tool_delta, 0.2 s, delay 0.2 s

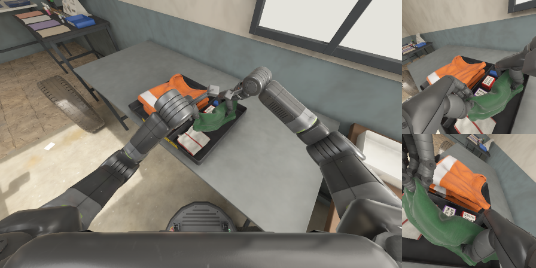R 103 456 447, -2 100 -9, -57 6 82, 8, tips 15 25 124, 20 50 126, 5 45 125, -12 50 120, -27 61 109. L -17 393 363, 34 93 17, 32 5 -95, 0, tips 16 -46 122, 23 -58 126, 4 -52 124, -13 -50 122, -27 -52 110. Base. Head 0 52. Camera 562, 0 82 58, 100 0 0

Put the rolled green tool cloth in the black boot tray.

R484511500506499486492t502522494i500486494m500496498r500500500l500500500 L518501509502500495500t506463475i496527487m501510495r500500500l500500500 B500500500
